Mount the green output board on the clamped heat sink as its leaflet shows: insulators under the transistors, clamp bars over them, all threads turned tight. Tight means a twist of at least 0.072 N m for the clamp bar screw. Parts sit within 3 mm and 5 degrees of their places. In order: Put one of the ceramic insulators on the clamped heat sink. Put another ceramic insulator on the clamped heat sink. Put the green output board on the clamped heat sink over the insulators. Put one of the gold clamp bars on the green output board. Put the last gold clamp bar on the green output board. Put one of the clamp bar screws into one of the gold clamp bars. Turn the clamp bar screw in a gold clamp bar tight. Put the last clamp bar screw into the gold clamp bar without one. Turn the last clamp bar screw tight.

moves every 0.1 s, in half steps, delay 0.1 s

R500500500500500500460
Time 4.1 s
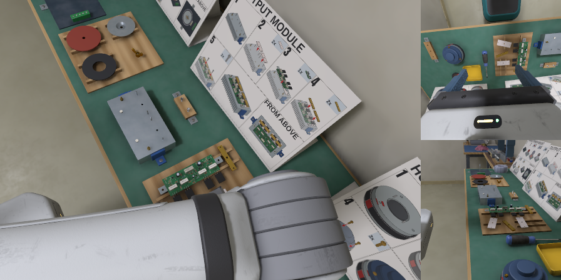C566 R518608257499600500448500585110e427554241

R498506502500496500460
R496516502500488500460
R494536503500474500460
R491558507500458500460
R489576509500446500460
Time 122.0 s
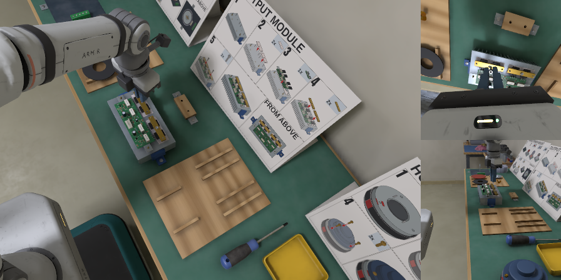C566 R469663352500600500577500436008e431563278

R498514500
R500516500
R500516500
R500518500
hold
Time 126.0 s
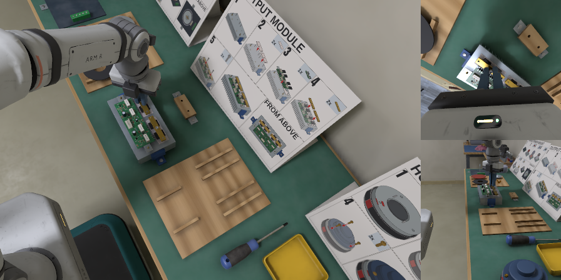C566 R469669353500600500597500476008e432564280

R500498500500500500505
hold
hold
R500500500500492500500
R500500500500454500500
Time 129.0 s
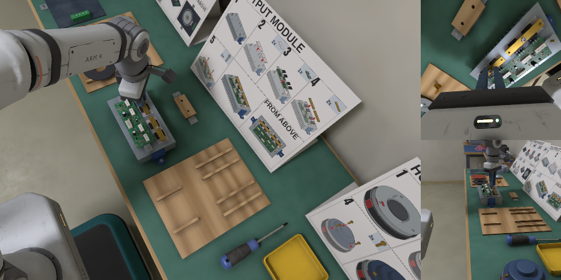C566 R469668353500600500494500400013e432564280

R500500500500382498500
R500500500500388498487
R500500500500428500500
R500500500500470500500
hold
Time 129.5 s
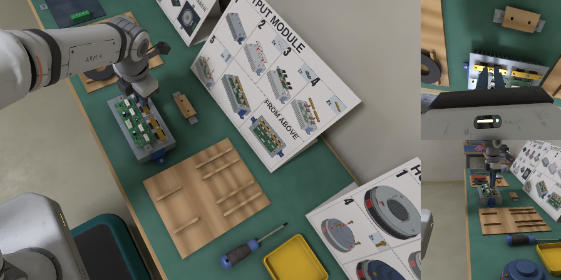C566 R469669353500600500576500435009e432564280

R500500500500508500500
R500500500500548500500
R500500500500590500500
R500500500500614500500
R500500500500618502500
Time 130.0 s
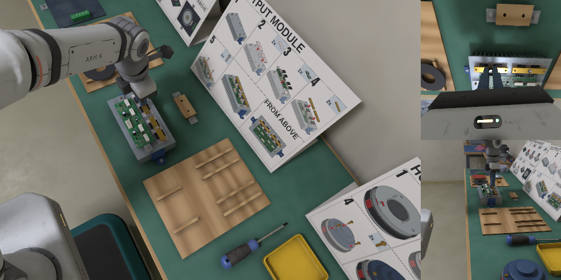C566 R469669353500600500554500416007e432564280

R500500500502618502500
R500500500502618500500
R500500500500618500500
R500500498500618502500
R500500498500618502500
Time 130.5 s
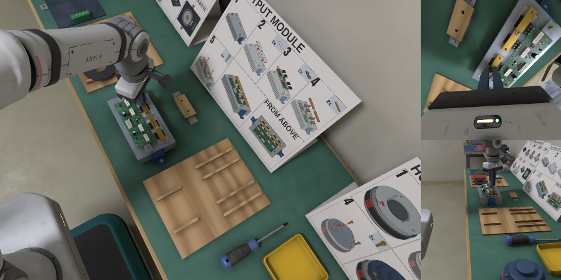C566 R469669353500600500446500416007e432564280

R500500498500618500500
R500500498500620500500
R500500498500620502500
R500500498500618502500
R500500498500618502500
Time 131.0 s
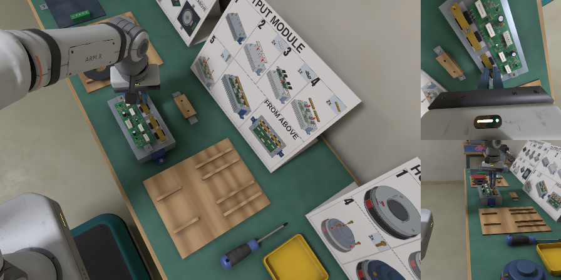C566 R469669353500600500400500494007e432564280

R500500498500618502500
R500500498500620502500
R500500498500620502500
R500500498500618500500
R500500498500618500500
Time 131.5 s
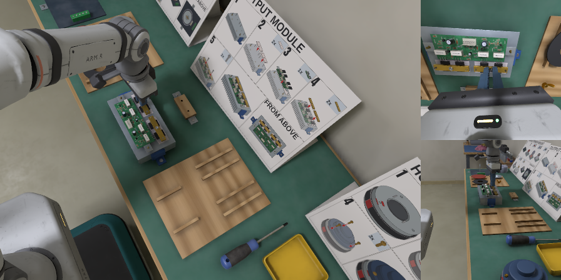C566 R469669353500600500445500583007e432564280

R498500500502618502500
R498498500502618502500
R498498500500618502500
R500498500500618500500
R500498500500620500500
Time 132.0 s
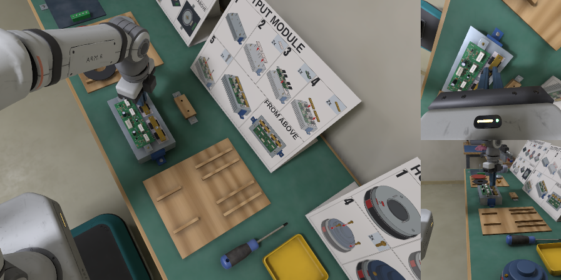C566 R469669353500600500543500590007e432564280

R500498500502620500500
R500498500502618500500
R500498500502618500500
R500498500500612502500
R500498500500572502500
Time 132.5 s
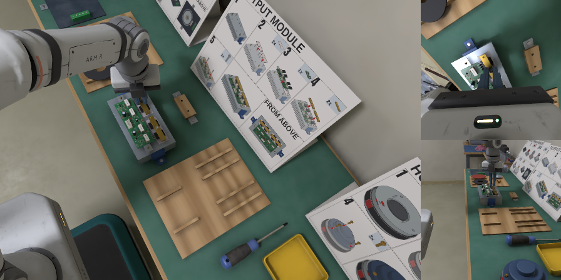C566 R469669353500600500600500508007e432564280

R500498500500530500500
hold
hold
R500498500500500500510
R500498500500500500505
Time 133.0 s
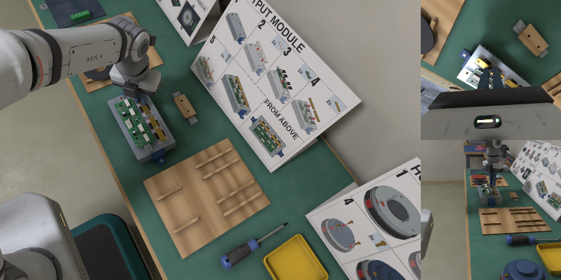C566 R469669353500600500597500475007e432564280

hold
hold
R500500500500492500500
R500500500500452500500
R500500500500410500500
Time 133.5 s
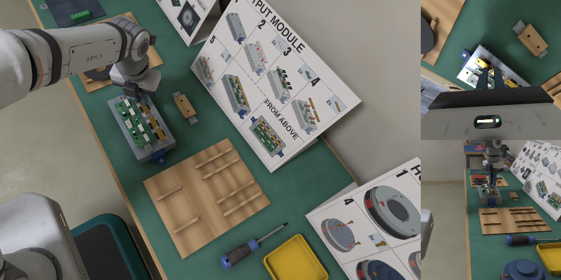C566 R469668353500600500597500477012e432564280

R500500500500386500500
R500500498500382498500
R500500498500382498500
R498498500500382500500
R500498500498382500500
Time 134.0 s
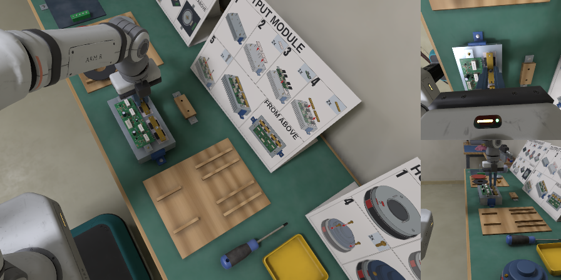C566 R469669352500600500578500563012e432564280

R500500500500382500500
R500500500500382500500
R500500500500382498500
R500500500500380498500
R498500500500380498500
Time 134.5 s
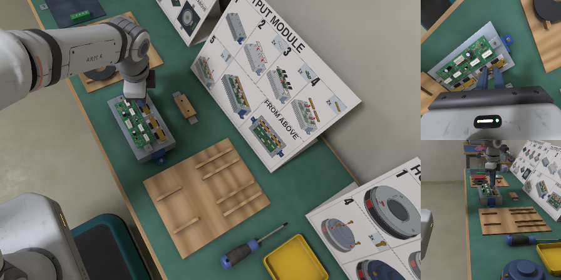C566 R469669353500600500475500597012e432564280

R500500500498382500500
R500500500498382500500
R500500500498382500500
R500498500500382498500
R500498500500380498500
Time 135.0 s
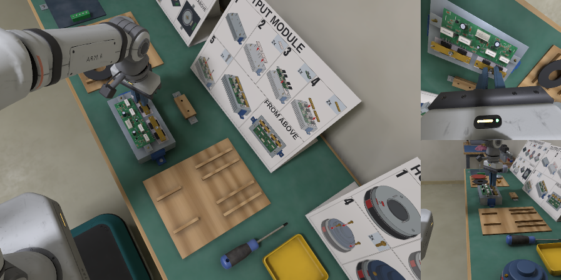C566 R469669353500600500407500537012e432564280

R500500500500380500500
R500500500500382500500
R500500500500382498500
R500498498500382498500
R500500500500382498500
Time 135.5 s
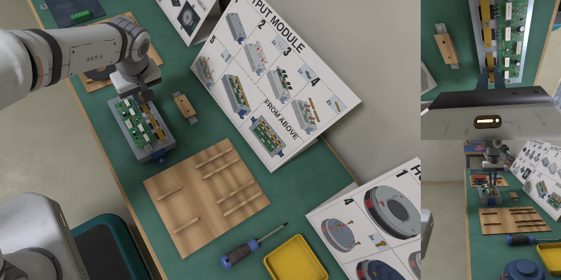C566 R469668353500600500422500438012e432564280

R500500500500382500500
R500500500498380500500
R500500500498380498500
R500500500500382498500
R498500500500382500500
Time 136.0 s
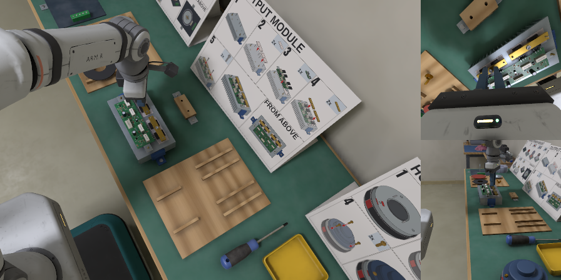C566 R469669353500600500514500401012e432564280

R500498500500390500487
R500500500500428500500
R500500500500470500500
hold
R500500500500508500500
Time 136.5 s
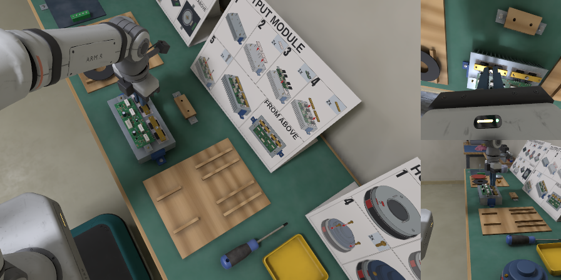C566 R469668353500600500577500436008e432564280

R500500500500548500500
R500500500500590500500
R500500500500612500500
R500500500502618500500
R500500500502618500500
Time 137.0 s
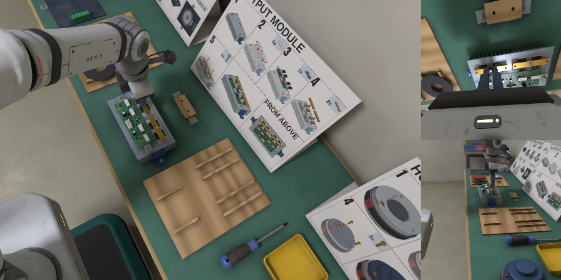C566 R469669353500600500536500407008e432564280

R500500500500618502500
R500500500500618502500
R500500500500620502500
R500500500500620500500
R500500500500618500500
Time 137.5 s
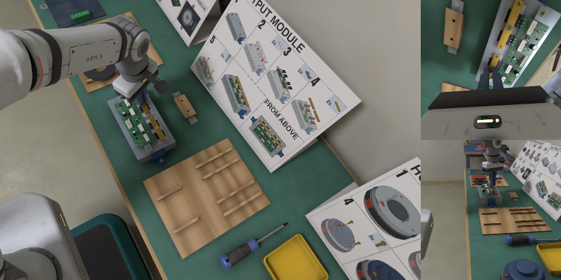C566 R469669353500600500438500422007e432564280

R500500500502618500500
R500500500502618500500
R500500500502618502500
R500500500500618502500
R500500500500620502500
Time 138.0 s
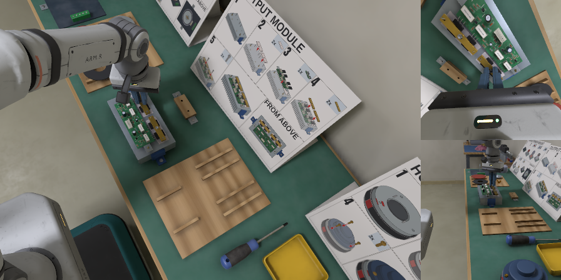C566 R469669353500600500401500514008e432564280

R500500500500620502500
R500500500502618500500
R500500500502618500500
R500500500502618502500
R500500500500618502500
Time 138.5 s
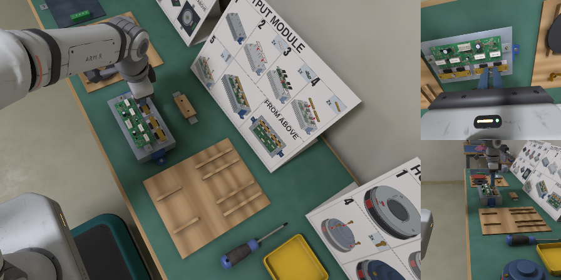C566 R469669353501600500462500593008e432564280

R500500500500618502500
R500500500500620500500
R500500500502620500500
R500500500502618500500
R500500500500618500500
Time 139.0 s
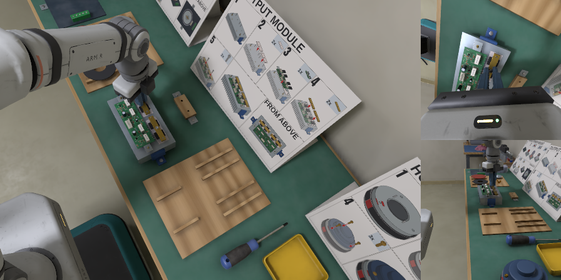C566 R469669353500600500561500579008e432564280

R500500500500618502500
R500500500502618502500
R500500500502612500500
R500498500500574500500
hold
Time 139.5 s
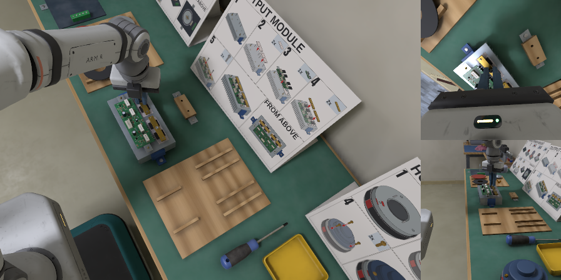C566 R469669353500600500599500489008e432564280

hold
R500498500500500500500
R500498500500500500510
R500498500500500500505
hold
hold
